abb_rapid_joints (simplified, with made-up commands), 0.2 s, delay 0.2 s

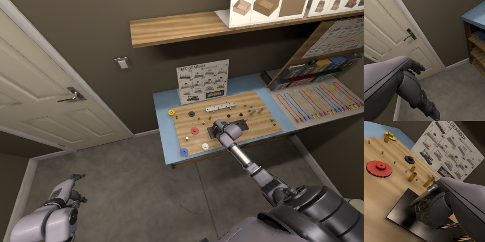R joints -13 24 96 6 -47 25, 414 -440 43, 2 -5 -100, 97 -26 3, 26, tips 15 25 124, 22 66 125, 5 67 125, -12 60 122, -31 61 109. L joints -9 36 122 26 -72 20, 439 389 206, 0 0 -100, -100 0 0, 96, tips 15 12 123, 26 -105 124, 5 -106 125, -16 -106 122, -40 -102 103. Torso joints 797. Base. Head -29 62. Camera 216 -32 871, 41 -23 -88, -49 -87 0
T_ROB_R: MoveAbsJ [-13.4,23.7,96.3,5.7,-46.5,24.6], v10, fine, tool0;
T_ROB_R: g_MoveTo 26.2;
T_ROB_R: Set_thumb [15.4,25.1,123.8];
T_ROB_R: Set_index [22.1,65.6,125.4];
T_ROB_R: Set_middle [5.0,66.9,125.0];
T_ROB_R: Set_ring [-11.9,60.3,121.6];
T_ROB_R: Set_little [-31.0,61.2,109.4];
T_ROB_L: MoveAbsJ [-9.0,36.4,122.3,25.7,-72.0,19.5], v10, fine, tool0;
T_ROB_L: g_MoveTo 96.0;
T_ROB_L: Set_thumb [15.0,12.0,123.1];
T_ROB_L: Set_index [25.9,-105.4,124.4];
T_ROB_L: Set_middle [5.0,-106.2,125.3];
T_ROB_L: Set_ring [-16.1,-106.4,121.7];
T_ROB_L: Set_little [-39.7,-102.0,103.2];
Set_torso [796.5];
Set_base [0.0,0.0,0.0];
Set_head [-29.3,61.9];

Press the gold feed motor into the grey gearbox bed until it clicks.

T_ROB_R: MoveAbsJ [-13.7,24.1,97.3,5.9,-47.2,24.8], v20, fine, tool0;
T_ROB_R: g_MoveTo 11.2;
T_ROB_R: Set_thumb [16.7,43.1,118.9];
T_ROB_R: Set_index [21.7,55.2,122.8];
T_ROB_R: Set_middle [5.0,61.5,123.5];
T_ROB_R: Set_ring [-12.5,61.0,121.6];
T_ROB_R: Set_little [-31.4,61.8,109.5];
T_ROB_L: MoveAbsJ [-8.9,36.3,122.3,25.7,-72.1,19.4], v10, fine, tool0;
T_ROB_L: Set_thumb [15.0,11.9,123.1];
Set_base [-0.1,-0.2,0.0];
Set_head [-29.2,61.8];
